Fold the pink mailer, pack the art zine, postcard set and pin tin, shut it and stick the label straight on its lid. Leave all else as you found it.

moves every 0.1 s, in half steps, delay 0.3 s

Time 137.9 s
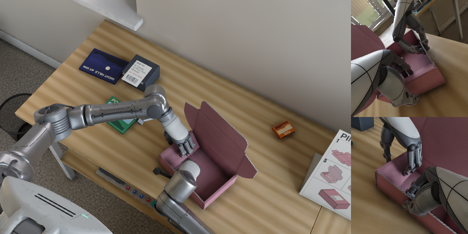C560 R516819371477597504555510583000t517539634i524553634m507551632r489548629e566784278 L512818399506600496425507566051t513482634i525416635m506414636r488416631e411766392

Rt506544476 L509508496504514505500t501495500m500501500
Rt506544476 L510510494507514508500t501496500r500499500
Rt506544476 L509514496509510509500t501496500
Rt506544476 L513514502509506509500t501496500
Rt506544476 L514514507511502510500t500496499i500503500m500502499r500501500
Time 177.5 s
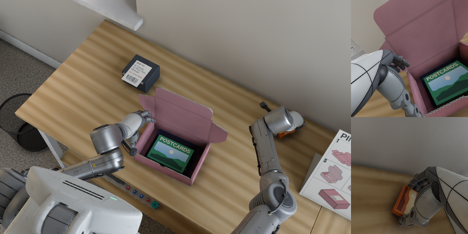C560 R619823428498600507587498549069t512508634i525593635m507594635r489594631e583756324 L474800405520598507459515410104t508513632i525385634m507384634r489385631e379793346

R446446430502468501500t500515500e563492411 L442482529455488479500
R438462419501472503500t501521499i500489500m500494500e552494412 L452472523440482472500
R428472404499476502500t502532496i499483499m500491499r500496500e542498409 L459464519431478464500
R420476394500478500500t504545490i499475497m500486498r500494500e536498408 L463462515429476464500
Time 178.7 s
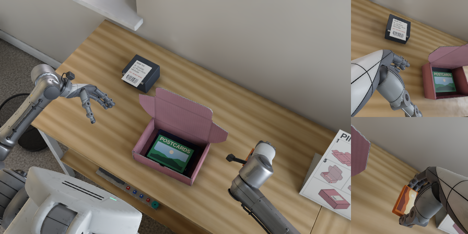C560 R572801374498599510550492586069t512508634i525593636m506594635r489594632e607755271 L445790419561555443471449419104t508513632i525385634m507384634r489384630e360778355

R389500524497492501500t501526497i499486499m500492499
R384504551t501530496i499483499m500491499r500496500e436556611
R380506564t502533496i499482499m500490499e422550622
R375506569500498500500t502533496e411542621
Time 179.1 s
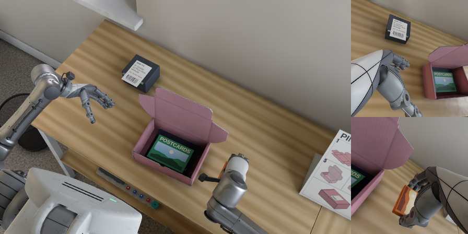C560 R551800369497599510544492590070t512507634i525593635m507594635r489594632e600765279 L445789419561556444471450419104t508513632i525385634m507384634r489384630e360778355

R380506567t502533496e408532610
R391506563t501533495e411522596
R407506554t501533495e422512577
R428504540t501533495e440506555
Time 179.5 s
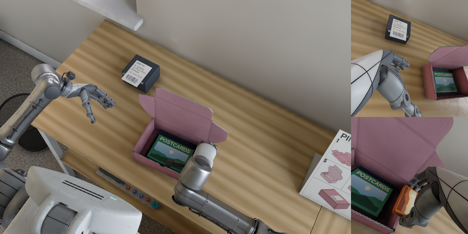C560 R525802383497600509542493590069t512508634i525593636m507594635r489594632e582774304 L445790419561556444471450419104t508513632i525385634m507384634r489384630e360778355

R462500521t501533495
R489498503t501532495
Rt501532495
Rt501532496
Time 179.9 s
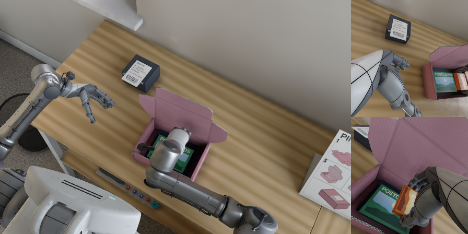C560 R507804394497600509542493590069t512508634i525593636m507594635r489594632e568776317 L445790419561556444471450419104t508513632i525385634m507384634r489384630e360778355

R501500498t501531496
Rt501530496i499483499
R501498498t501530496m499491499 L502498496
Rt501530496
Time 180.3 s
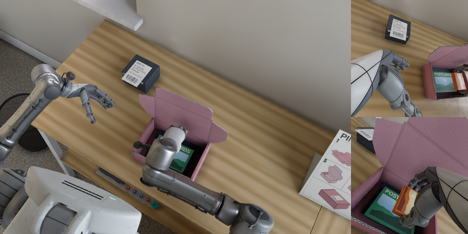C560 R506803394497600509542493590069t512508634i525593636m507594635r489594632e568776317 L445790419561556444471450419104t508513632i525385634m507384634r489384630e360778355

Rt501529497
Rt501529497i499484499
Rt501529497
Rt501531496i499483499
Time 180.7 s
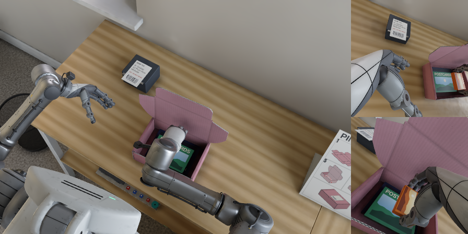C560 R506804395497600509542493590069t512508634i525593636m506594635r488594632e568776317 L445790419561556444471450419104t508513632i525385634m507384634r489384630e360778355

R500512500499498502500t501533495i499482498m500490498 L508496502490494502500t500499500m499501500
R499536502494498504500t501535494i499481498r500495500 L519490512472484506500
R501554503491500504500t501535494 L530486520454476510500
R503560504494500504500t501534495 L536484525442470513500
R504552502496500503500t501533495e497508492 L540482527432464515500
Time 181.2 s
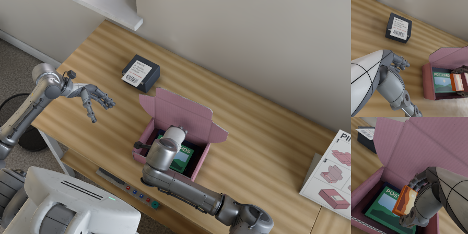C560 R506807395496600507541495591069t512508634i525593635m506593635r489594632e568777316 L447789420563551442476441423104t509512632i525385634m506385634r489384630e362777358

R501534498t501532496i499483499r500496500 L542480528426460516500
R501524498t501530496m499491499 L543478526426460516500e538462567
R499524497500500500500t501530496i499484499 L541478525426460516500e523448566
R500524496t501529496 L539478525428462517500e520450557
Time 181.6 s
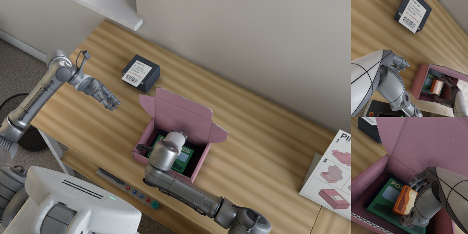C560 R506819396494600503541500591069t512508634i525593635m507593635r489594632e567779314 L456785426575527440500409458104t509512632i525385634m506385634r489384630e371773372

R500530496t501529496m500492500 L537480524435464514500e530468547
R502532496t502529497 L534484522444470512500
R501532494t502529497 L528488519456476511500
R501532494t502528497i499485499 L520492515471484508500
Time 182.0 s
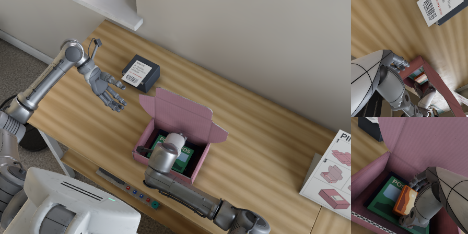C560 R506820396494600504541499591069t512507634i525592635m506593634r488594632e566779313 L465779432589507454515402513104t509512632i525385634m506385634r489384630e376764384

Rt502527498i499486499m500493501 L509494505487494503500
Rt502527498 L503498499
Rt502526498m500494501
Rt502526498i499487499
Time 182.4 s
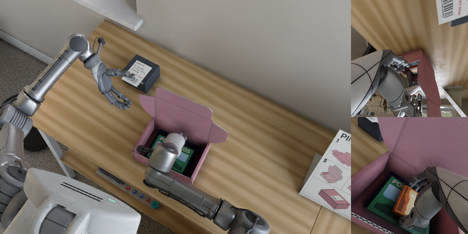C560 R506820396494600504541499591070t511507633i525592635m506593634r488593632e566780314 L469777435593503464517409538104t509512632i525385634m506385634r489384630e381762387

Rt502526498
Rt502527498
Rt502527498 L504498502
Rt502527498
Rt502527498
Rt502527498
Rt502527498
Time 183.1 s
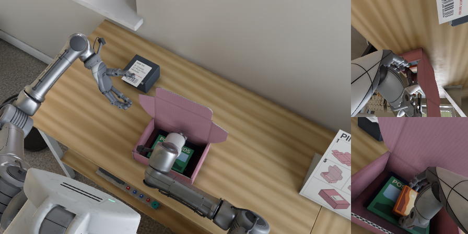C560 R506820396494600504541499591070t511507633i525592635m506593634r488593632e566780314 L469777435593503464517409537104t509512632i525385634m506385634r489384630e381762388

Rt502527498i499486500 L506500496
Rt502527498 L532500485501498498500
Rt502527498 L563502474502496496500
Rt502529498i499485499m500493501 L584504464502494496500
Rt502530497 L590504461502494496500
Rt502531497i499484499r500496500 L581502465502494496500
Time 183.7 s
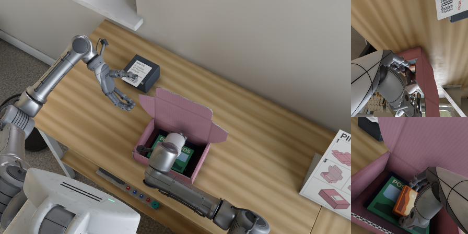C560 R506820396494600504541499591070t511507633i525592635m506593634r488593632e566780314 L476777432594502465515408537104t509512632i525385634m506385634r489384630e383765387

Rt502531497m500492501 L566502471501494498500
Rt502531497 L538502483
Rt502531497
Rt502531497 L502500501
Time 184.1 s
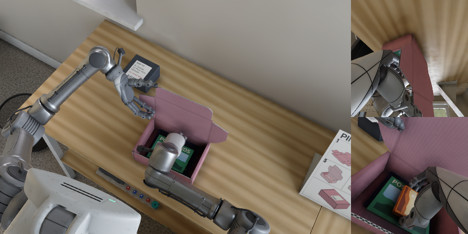C560 R506820396494600504541499591069t511506633i525592635m506593634r488593632e566780314 L494778425595500469512408536104t509512632i525385634m506385634r489384630e390770385

Rt502531497
Rt502531497 L501500498503500499500t500500501i499502501m500501501r500503501
Rt502531497 L498498495516498495500t500496502i499505502m500505501r500506501e492514485
Rt502531497 L495496493530496490500t501493502i500509502m500508501r500509501
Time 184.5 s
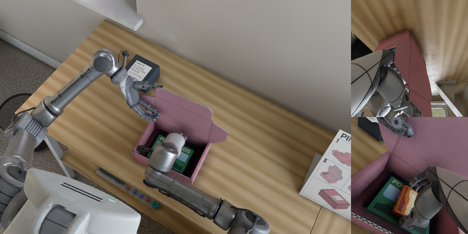C560 R506820396494600504541499591069t511506633i525592635m506593634r488593632e566780314 L495778425595500470512408536104t509512632i525385634m506385634r489384630e391770385

Rt502531497 L492496485537494490500t502490501i500511500m500510500r500510500
Rt502531497 L488498480541492490500t501491500i500510499m500511500r500511500
Rt502531497 L486502479544490489500t501493500i502511500m500511500r500511500
Rt502531497 L489504483545490487500t501491500i503513501m500511500r500511500
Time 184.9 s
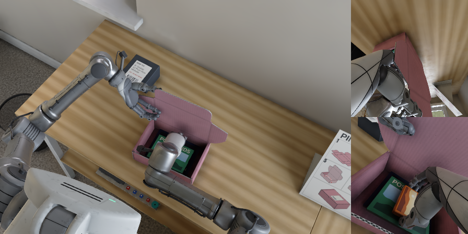C560 R506820396494600504541499591069t511507633i525592635m506593634r488593632e566780314 L493778422596500473505401515094t510505634i523394635m506395635r489396631e386774380

Rt502530497 L488512489547490488500t502489500i504516501m501510500r500510500
Rt502530497 L489520495547490491500t502487501m501511500r500510500
Rt502530497 L495522497542490492500t501495501i506514501m501511500r500510500
Rt502530497 L497520501535492493500t500499500i505512500m500511500r500511500
